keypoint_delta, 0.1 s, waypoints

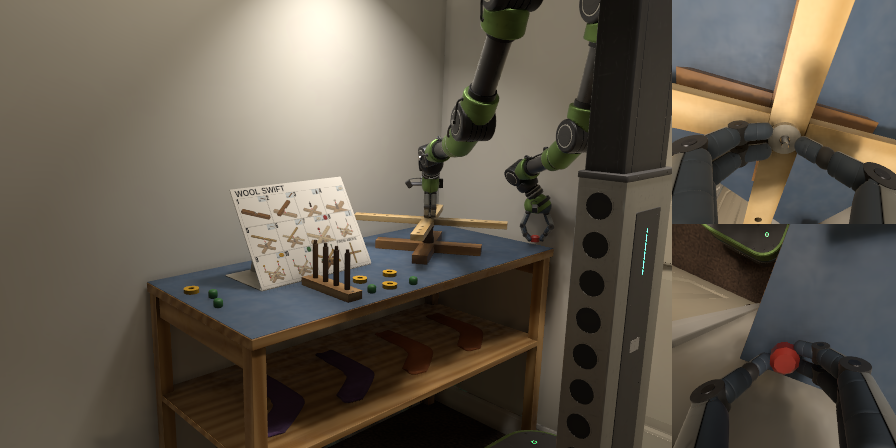R 703 512 2139, 0 100 0, -94 0 33, 23, tips 0 -22 145, 12 19 147, -12 19 146. L 319 431 2089, 0 100 2, 11 -2 99, 21, tips 0 19 128, 12 -19 131, -12 -19 131. Base. Camera 1351, 0 21 98, 100 0 0

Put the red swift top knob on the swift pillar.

R500501500487499504513499495t500509497i500491498m500492498 L500499501500500505499499493t500503500i500496500m500496500 B500501500
